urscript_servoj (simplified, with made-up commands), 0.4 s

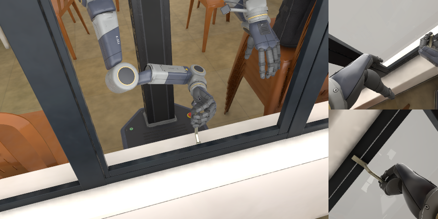R joints -14 40 -101 71 -40 -110 21, 438 13 749, 66 -75 2, 75 66 -2, 0, tips 16 46 122, 23 54 125, 3 48 124, -12 53 121, -31 52 109. L joints 85 42 -74 139 40 -100 25, 358 254 864, 0 0 -100, -100 0 0, 96, tips 15 12 123, 21 -106 124, 4 -106 125, -13 -107 122, -28 -104 102. Torso joints 468. Camera 1018 -200 1382, -72 15 -68, 25 97 -6
right: servoj([-0.2376, 0.6913, -1.7616, 1.2315, -0.6947, -1.9116, 0.3684])
right: rq_move(255)
right: set_thumb([0.016, 0.046, 0.122])
right: set_index([0.023, 0.054, 0.125])
right: set_middle([0.003, 0.048, 0.124])
right: set_ring([-0.012, 0.053, 0.121])
right: set_little([-0.031, 0.052, 0.109])
left: servoj([1.4803, 0.7276, -1.2968, 2.4193, 0.7015, -1.7537, 0.4449])
left: rq_move(0)
left: set_thumb([0.015, 0.012, 0.123])
left: set_index([0.021, -0.106, 0.124])
left: set_middle([0.004, -0.106, 0.125])
left: set_ring([-0.013, -0.107, 0.122])
left: set_little([-0.028, -0.104, 0.102])
set_torso([0.468])

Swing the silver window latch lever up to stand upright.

right: servoj([-0.2523, 0.6349, -1.6920, 1.2302, -0.7796, -1.8816, 0.3606])
right: set_thumb([0.016, 0.041, 0.122])
right: set_index([0.020, 0.059, 0.125])
right: set_middle([0.003, 0.053, 0.124])
right: set_ring([-0.013, 0.058, 0.122])
right: set_little([-0.031, 0.055, 0.109])
left: servoj([1.4817, 0.7254, -1.3010, 2.4219, 0.6994, -1.7529, 0.4437])
